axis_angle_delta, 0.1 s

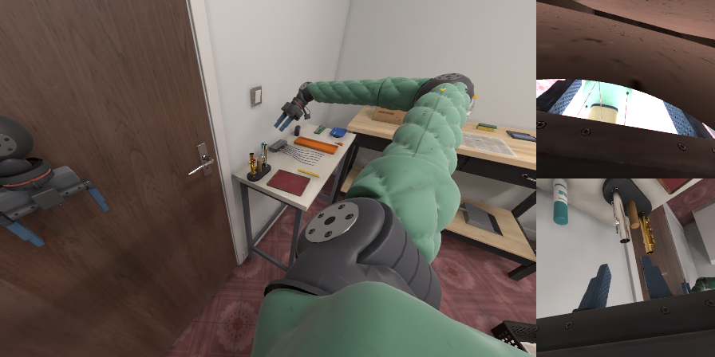R 540 -827 225, 36 61 -70, -87 50 0, 42. L 639 -53 221, 0 0 -100, 0 -100 0, 110. Camera 108 -79 556, 44 -66 -60, -83 -56 0

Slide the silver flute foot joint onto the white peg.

right position: -0.5 -1.0 1.3; rotation: -0.59 0.58 0.56 0.1
left position: 0.0 0.0 0.0; rotation: 0.26 0.69 -0.67 0.1
